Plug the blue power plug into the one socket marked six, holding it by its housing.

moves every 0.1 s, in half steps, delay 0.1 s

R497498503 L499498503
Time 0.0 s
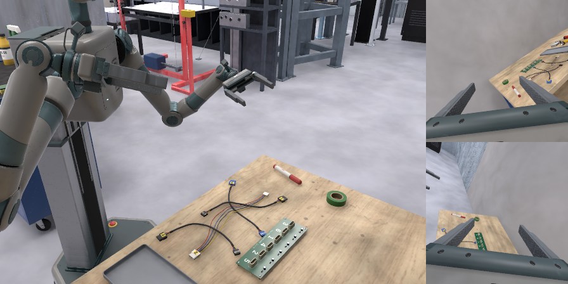C528 R471569448595529511523458412128e375621411 L544627585547507412416535458128e448676655

R505500490509500501500
R517502469524500503500
R528504453537500504500
R534508444547498508500
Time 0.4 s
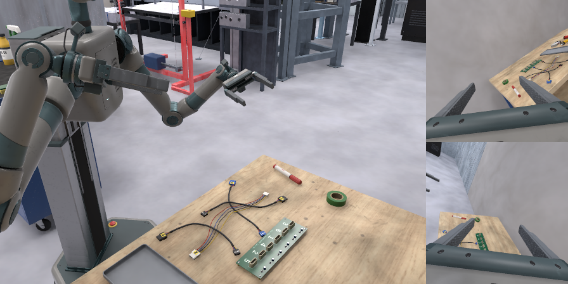C528 R473569444595529514524467409128e375623411 L544627585547507412416535458128e448676655

R536510444549498509500
R537512446551498513500
R539516447551498515500
R542520450549498515500
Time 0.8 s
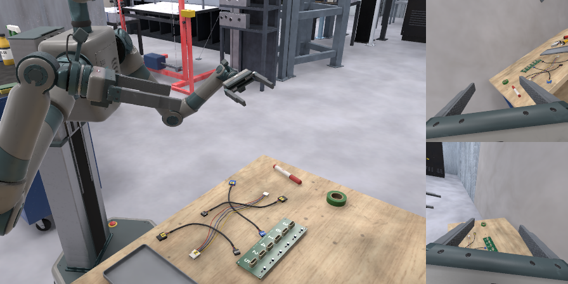C528 R480572434592530524527496404128e376625412 L544627585547507412416535458128e448676655

R546526455548498518500
R550532460547496520500
R554540472547496522500
R555548482546496525500
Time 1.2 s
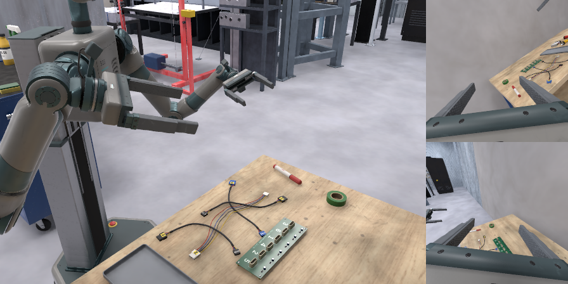C528 R488577427588532535528525407128e377622411 L544627585547507412416535458128e448676655

R554554499544496525500
R552560512543494528500
R549562528542494530500
R544566538540494533500e506462487
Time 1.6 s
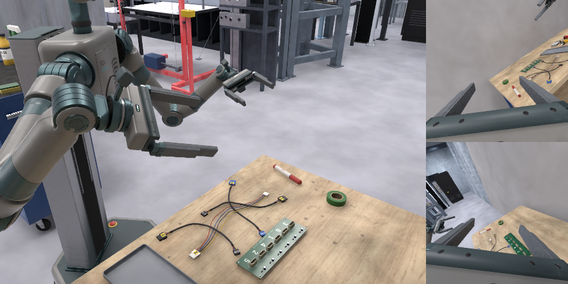C528 R497586428581535546525551418128e379618409 L544627585547507412416535458128e448676655

R539566548537494534500
R534566556535494537500
R530566564534494537500
R527566569534494539500
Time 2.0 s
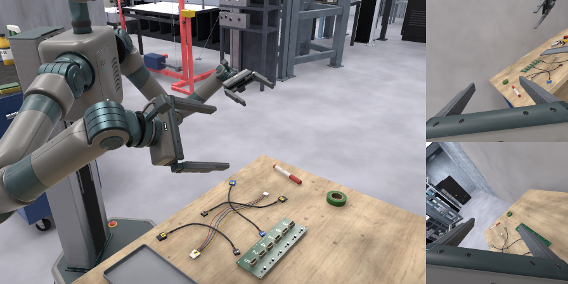C528 R504597436572540557515571431128e381611407 L544627585547507412416535458128e448676655

R523566570532496540500
R520566571529496543500e535464492
R516566575527498544500e552492499
R513564578525498544500
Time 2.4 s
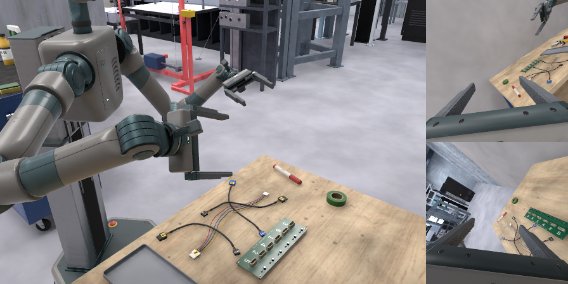C528 R508609447560545566499583445128e386604405 L544627585547507412416535458128e448676655

R514564580524498547500
R512564580522500547500
R512562580518502549500
R509562579516504549500
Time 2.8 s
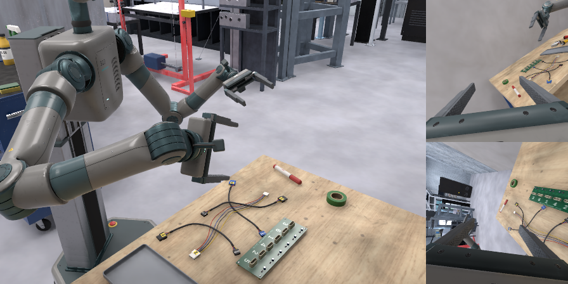C528 R510619460547550573476587456128e396610407 L544627585547507412416535458128e448676655

R508560580516504549500
R505560578515506550500 L496498501
R506560576512510549500
R506560576510512549500
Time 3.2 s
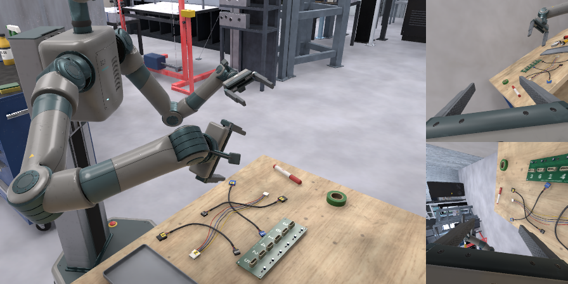C528 R512630472535555576451580465128e407615411 L544627585547507412416535458128e448676655

R504558575510514549500
R504556575510516549500
R503556571508518548500
R503554571507520546460 L499498503
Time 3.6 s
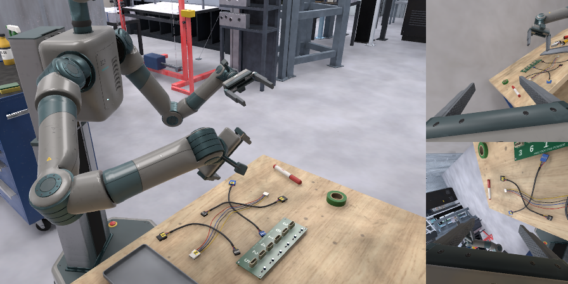C528 R513639484525559577428565474128e415620414 L544627585547507412416535458128e448676655

R502556569505522547460
R503554566504524545460
R503554565503526546460
R502552563502528544463
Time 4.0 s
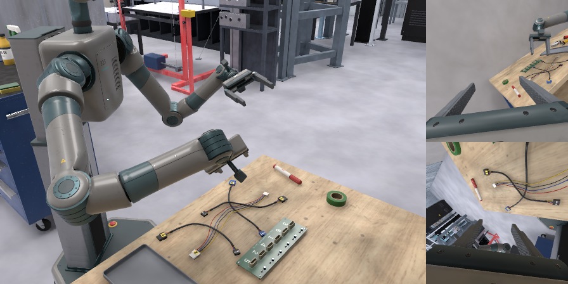C528 R513649494519563575411544486053e421623418 L544627585547507412416535458128e448676655

R502550563502530544500
R501550561501532542500
R501550559501534540500
R500550557500536538500
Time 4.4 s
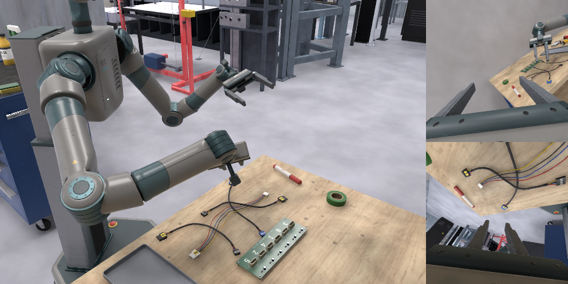C528 R514657504516566573402521502046e426626421 L544627585547507412416535458128e448676655

R499550555499536534500
R501550554498534532500
R499546549499526523500
R499538540499518515500
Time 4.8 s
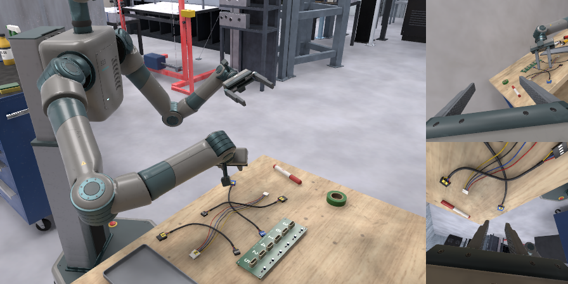C528 R514665513517570569402503521046e429629424 L544627585547507412416535458128e448676655

R499524528
hold
R498502507501502502500
hold
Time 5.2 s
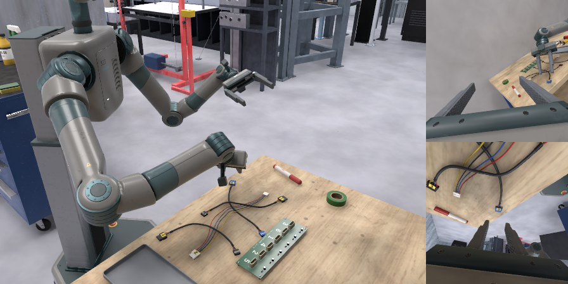C528 R514669516518571569403500525046e430631426 L544627585547507412416535458128e448676655

hold
hold
hold
hold
hold
R496496501
hold
hold
R498498501
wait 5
R500522500
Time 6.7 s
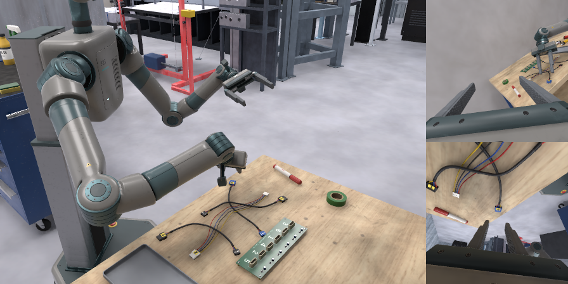C528 R514669516518570569403500525046e430631426 L544627585547507412416535458128e448676655

R500544500497498499500
R500562500
R500562500
R501550502
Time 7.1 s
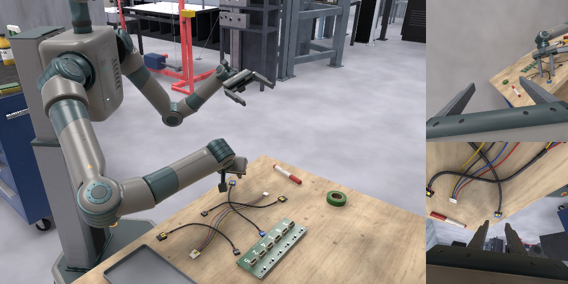C528 R515677516517571568403500524046e429634427 L544627585547507412416535458128e448676655

R498538501
hold
R498508501
hold
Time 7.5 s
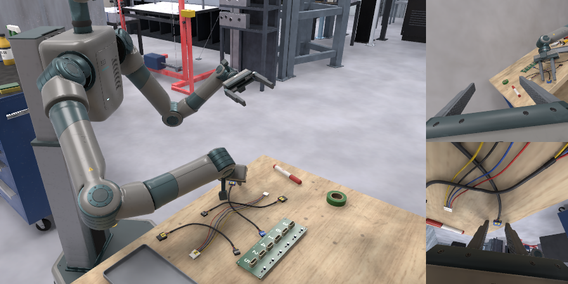C528 R515682516517571568403500524046e428636428 L544627585547507412416535458128e448676655

R498500501500500500460
R498498501500500500460
R498498501500500500460
hold
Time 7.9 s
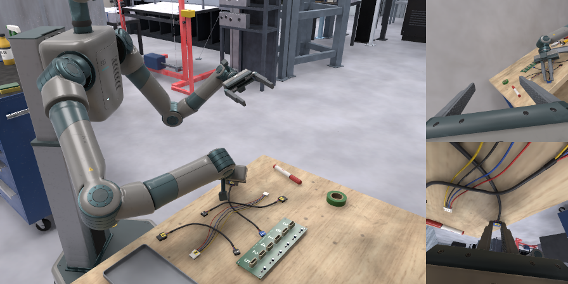C528 R514682516517571568403500524022e428636428 L544627585547507412416535458128e448676655

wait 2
R494480515
R485462532
R473452564
R461454591
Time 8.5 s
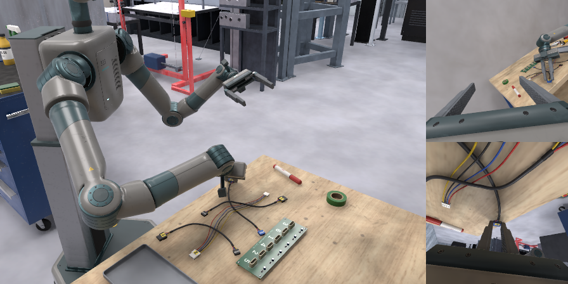C528 R513678519518571568403500525022e429635428 L544627585547507412416535458128e448676655

R452454609498500501500
R448446610496498501500
R455422587487496504500
R468396551478496505500
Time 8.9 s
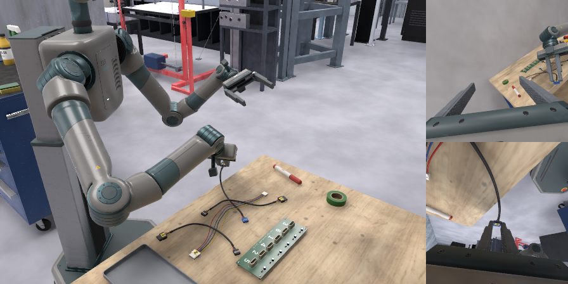C528 R506669536517573566403500524022e435635432 L544627585547507412416535458128e448676655

R484378508471494508500
R495374472466494507500
R504378444465494508500
R508388423465496508500
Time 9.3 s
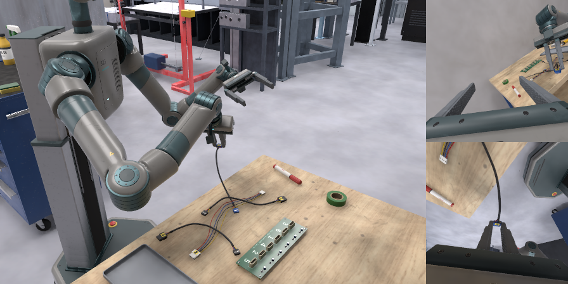C528 R504650535513584554402501521022e448622434 L544627585547507412416535458128e448676655

R511398406465496509500
R511406399465496509500
R511410401467494509500
R509412413466494507500e527404499
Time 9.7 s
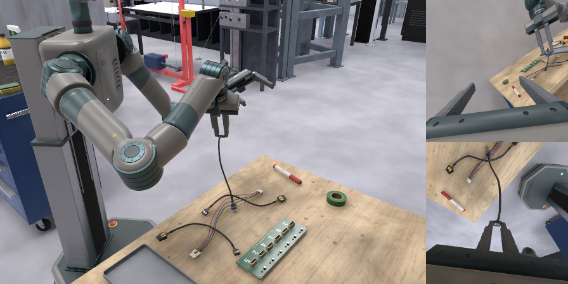C528 R506635520507592537402500519022e454607433 L544627585547507412416535458128e448676655

R508418428472496505500e520398497
R505426446477498506500e516402499
R501450466e508432497
hold
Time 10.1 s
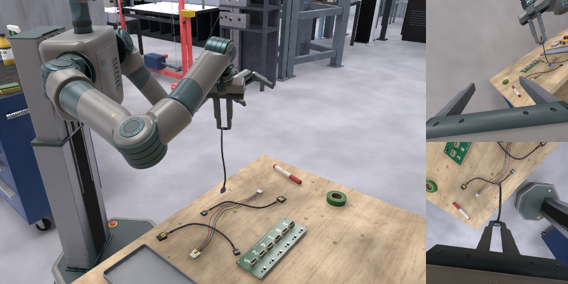C528 R508623510504597524401500517022e457592432 L544627585547507412416535458128e448676655

R498490494
hold
hold
hold
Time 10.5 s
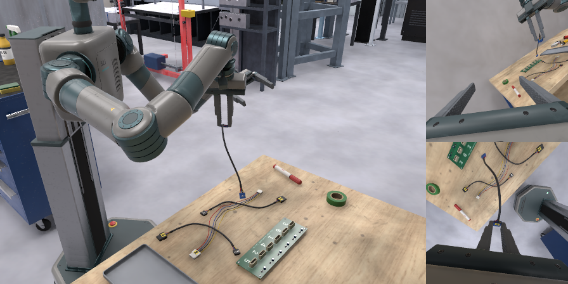C528 R508622509503597524401499517022e457590432 L544627585547507412416535458128e448676655

hold
hold
hold
hold
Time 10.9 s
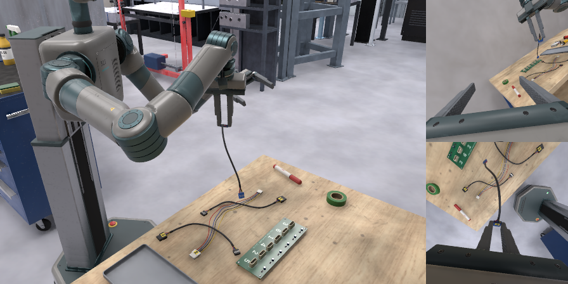C528 R508622509504597524401499517022e457590432 L544627585547507412416535458128e448676655

hold
hold
R499498503497500499500
hold
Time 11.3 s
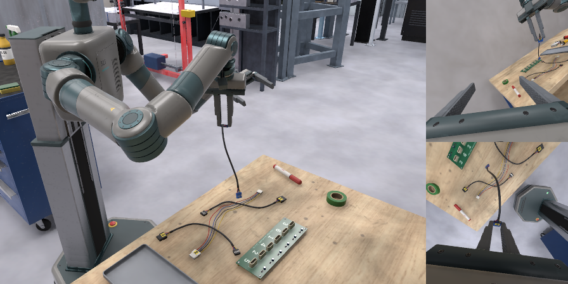C528 R508622509504597524401499517022e457590432 L544627585547507412416535458128e448676655

hold
hold
hold
hold
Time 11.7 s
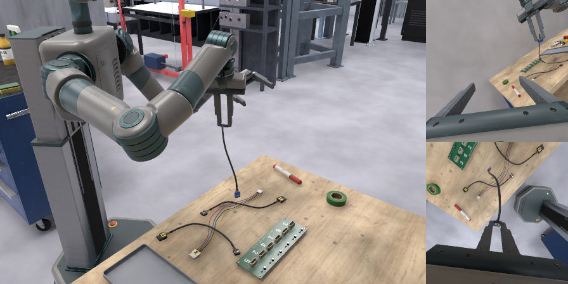C528 R508622509504597523401500517022e457590432 L544627585547507412416535458128e448676655

hold
hold
hold
hold
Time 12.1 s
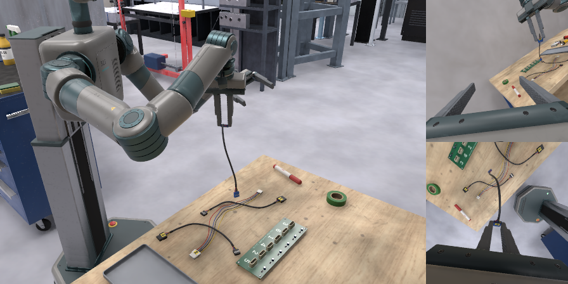C528 R508622509504597523401500517022e457590432 L544627585547507412416535458128e448676655

hold
hold
hold
hold
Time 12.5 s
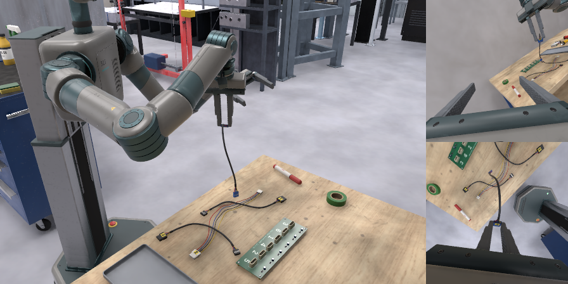C528 R508622509504597523401500517022e457590432 L544627585547507412416535458128e448676655

hold
hold
hold
hold
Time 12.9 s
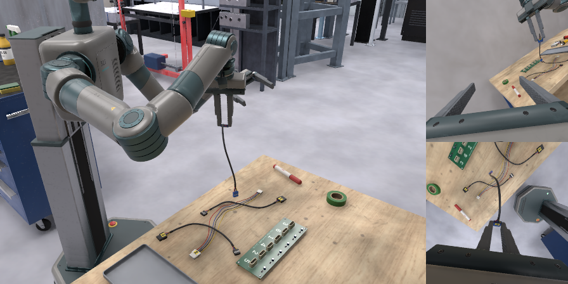C528 R508622509504597523401500517022e457590432 L544627585547507412416535458128e448676655

hold
hold
hold
hold
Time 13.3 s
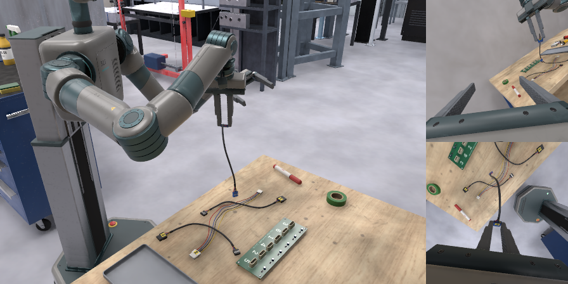C528 R508622509504597523401500517022e457590432 L544627585547507412416535458128e448676655

hold
hold
hold
hold
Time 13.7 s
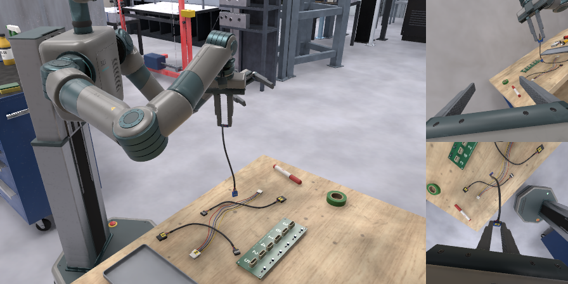C528 R508622509504597523401500517022e457590432 L544627585547507412416535458128e448676655

hold
hold
hold
R515502476491492497500e499476498
R532506449481484494500e499460496
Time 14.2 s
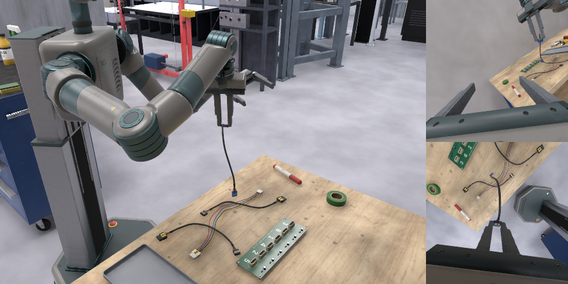C528 R508622508504597522401500516022e457589432 L544627585547507412416535458128e448676655

R547508427473476488500e497444497
R553510419468472485500e497452497
R554510417463470485500e500466500
R554510415463470485500e503480503
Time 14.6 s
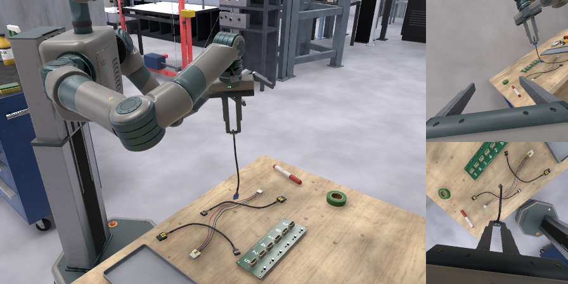C528 R516624496508599507400508501022e456582431 L544627585547507412416535458128e448676655

R554512415462470487500e506490506
R554514417462468487500e503494503
R554516417462468487500e503496503
R554516417462468487500e500496500
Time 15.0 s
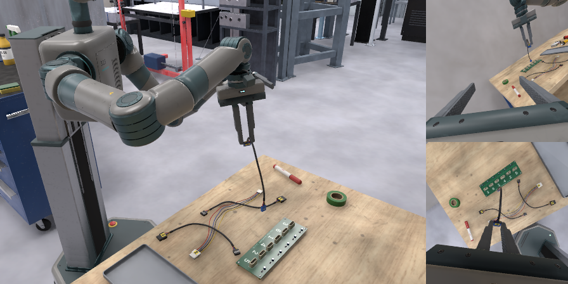C528 R526627483515598489403513482022e457580432 L544627585547507412416535458128e448676655

R554518417464470487500
R554520415464468487500
R554522415464468487500
R554526417464468487500
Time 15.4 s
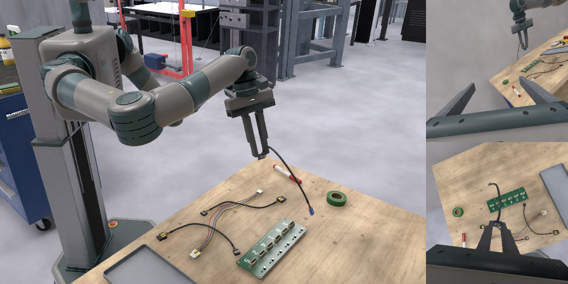C528 R535630469525593474408514462022e455580430 L544627585547507412416535458128e448676655

R551534420462468487500
R550542422462468487500
R544556430464468487500
R539568439465466489500
